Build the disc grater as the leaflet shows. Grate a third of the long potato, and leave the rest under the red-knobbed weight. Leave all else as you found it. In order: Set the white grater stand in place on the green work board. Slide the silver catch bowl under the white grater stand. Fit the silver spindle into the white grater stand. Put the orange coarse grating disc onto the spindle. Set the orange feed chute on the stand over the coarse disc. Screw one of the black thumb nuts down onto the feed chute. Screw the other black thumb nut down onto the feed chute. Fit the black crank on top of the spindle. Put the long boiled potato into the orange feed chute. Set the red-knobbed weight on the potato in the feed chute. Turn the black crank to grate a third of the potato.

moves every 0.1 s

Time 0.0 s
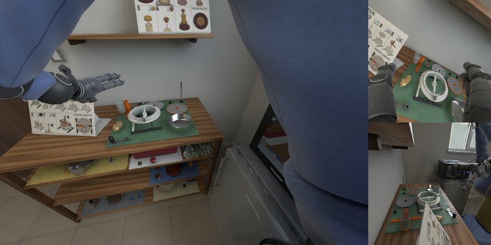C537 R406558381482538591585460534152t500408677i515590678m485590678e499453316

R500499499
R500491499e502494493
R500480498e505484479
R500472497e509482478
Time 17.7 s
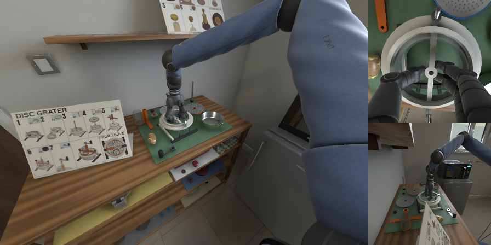C537 R485619407500600500582500557015t500481675i515519678m485519677e576489362

R500507499t500498500i500502500m500502500
R500511499t500498500i500503500m500503500
R499511499t500499500i500502500
hold
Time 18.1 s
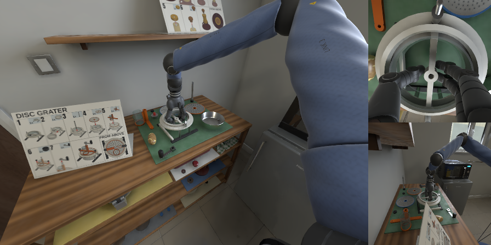C537 R485622408500600500582500557020t500478676i515521678m485521677e576492363

Ri500501500
Rt500502501i500497500m500498501
Rt500503501i500496500
Rm500497501
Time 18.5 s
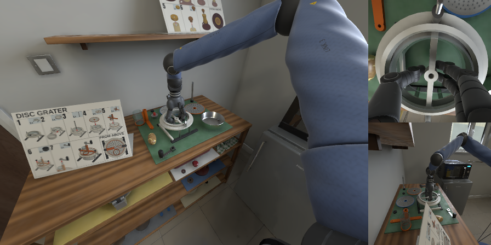C537 R485622407499600500582500558018t500479676i515520678m485521678e576492363

Rt500504500i500496500m500496500
Rt500502499i500499500m500499500
Rt500508497i500495498m500495498
R500498499t500514494i500491496m500491496
Rt500516493i500490496m500490496
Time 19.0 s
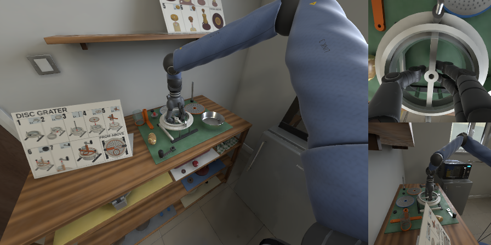C537 R485623407500600500582500558010t500482676i515515677m485516677e577492363

Rt500517493i500489496m500490496
hold
Rt500515494i500491497m500492497
R500492500t500512495i500492498m500493498
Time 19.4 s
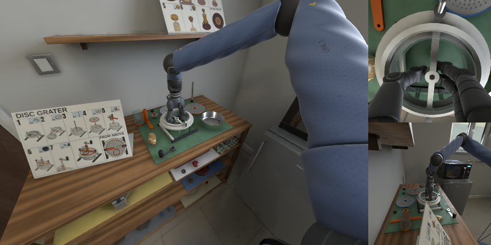C537 R485623407500600500582500558005t500485675i515513676m485514676e577492363

R500489499t500511495i500493497m500494498
R499487499t500509496i500493497m500494498
R499486499t500508497i500494498m500495498
R499488499t500507497i500495498m500496498
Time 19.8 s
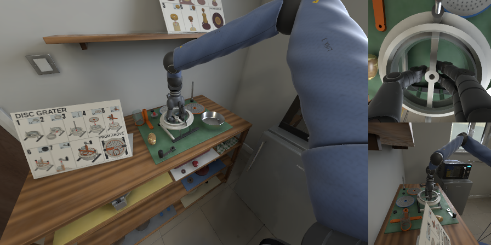C537 R485621407499600500582500557007t500485676i515514677m485515677e577491362

R499487499t500506497i500496498
R499490499t500505497i500497498m500498499
Rt500505498
R499495498500501499500
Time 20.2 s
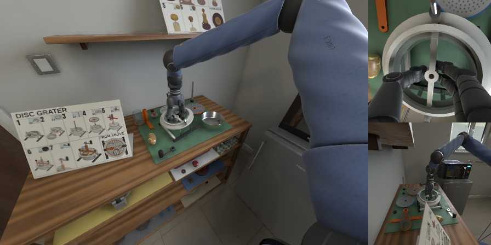C537 R485619407499600500582501557010t500484676i515516678m485517677e577490362

R500495496500504499500t500507497i500493497m500494497
R501494494500507500500t500507497i500492497m500493497
R502494493501508500500
R502495492501509499500
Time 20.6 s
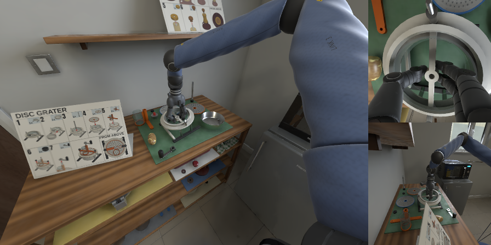C537 R486619406499600500587501550009t500485676i515516678m485517677e579491362

R501495491500510499500
R501495492500510500500
R502495493500509500500e503502501
R502495492500509499500e502502501
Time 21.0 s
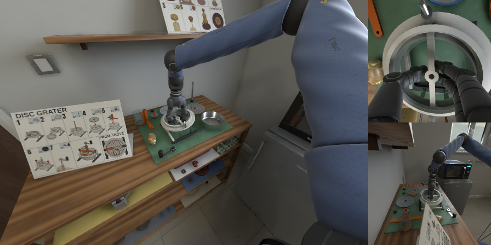C537 R487619403500600500593501537009t500485676i515515677m485517677e581492362

R501495492501509499500e502502501
R501495493501508500500e502502500
R500494495500505500500t500506498i500495498e501501500
R500495497e498501501
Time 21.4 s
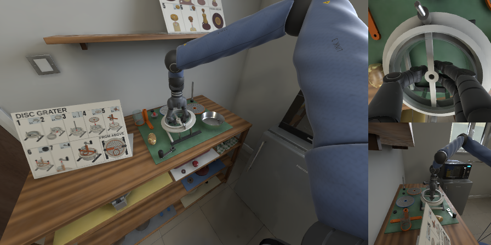C537 R488619401500600500596500527009t500485676i515515677m485518678e583492362

Re497501501
hold
R499495499t500505498
R500497499t500504498i500496498m500493498
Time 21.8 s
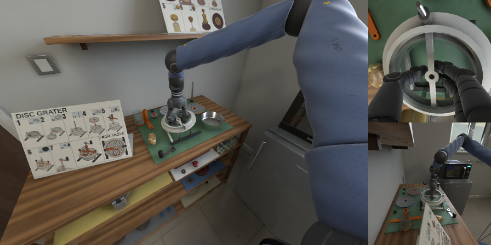C537 R488619401499600500596501526009t500485676i515515678m485518678e583492362

R501499500m500494498
R501500500m500493498
R501500500
R502500500i500494498m500492497
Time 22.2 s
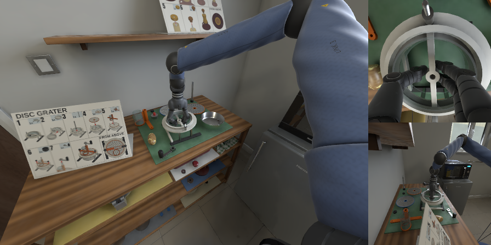C537 R489621401499600500596501526009t500485676i515516678m485518678e583493362

R502500500
R502500500
R501500500
R501500499
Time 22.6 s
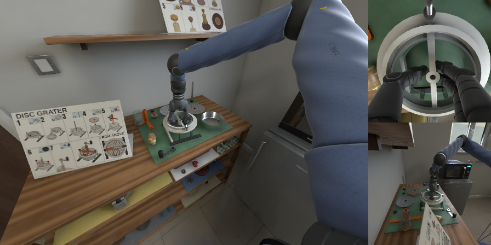C537 R490623402499600500596501526008t500485675i515515678m485517678e584495363

R502504500t500503499i500497498m500495498
R501504500t500501500i500499500m500499500
Rt500499500i500503501m500504501
Rt500497500i500505502m500506502
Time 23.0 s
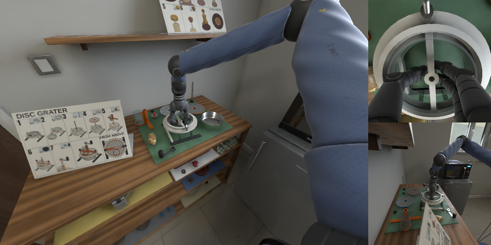C537 R490624402499600500596501526007t500485676i515514677m485516677e584496364

Rt500496500i500506501m500507501
Rt500495500i500506500m500506500
Rt500487500i500511500m500509500
Rt500485501
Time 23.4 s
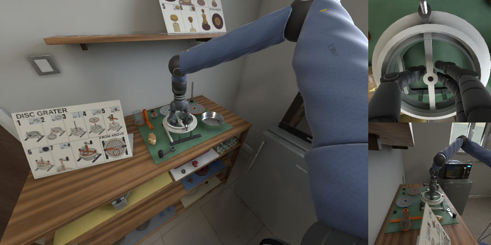C537 R491624402499600500597501526023t500478675i515523678m485524678e585496363

Rt500485501
Rt500489501
hold
Ri500502500
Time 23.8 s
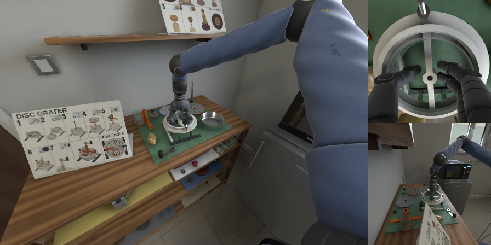C537 R491624403498600500597502526035t500469676i515526678m485528678e586496363

Rt500496500i500501500
Rt500502500i500498500m500497500
Rt500507499i500496499m500495499
R497500498t500510497i500493498m500492498
R498492498t500508498e492493498
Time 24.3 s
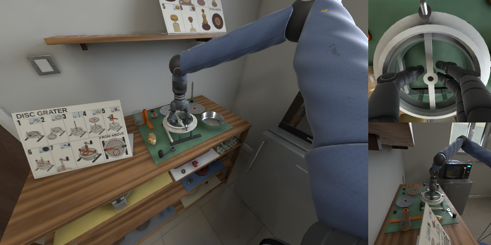C537 R490624402498600500596502526024t500476675i515523677m485523677e586496363

R499483497t500495502i500504501m500504501e494488495
R499474497e498486493
R500480499i500507502m500505501
R500492499i500503501
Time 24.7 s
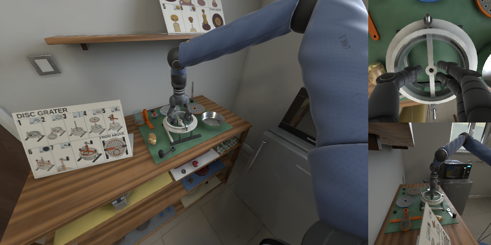C537 R491616402500600500596500526032t500472677i515527678m485527678e585490361

Rm500501500
R499499499
R499491499
R500481498
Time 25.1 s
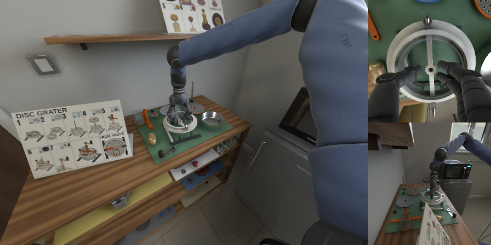C537 R491614402500600500596500526033t500471677i515527678m485527678e585489360

R501471498
R502465499500501501500
R518473502501505504500
R541488506501508507500e555507484
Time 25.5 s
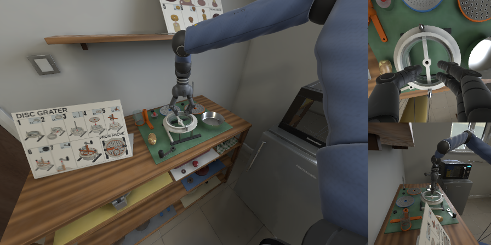C537 R497602403496600502598504521033t500471677i515527678m485527678e593485355

R556498508501510508500
R559501507501510509500
R556503506501510509500
R556505505500510508500e565528473
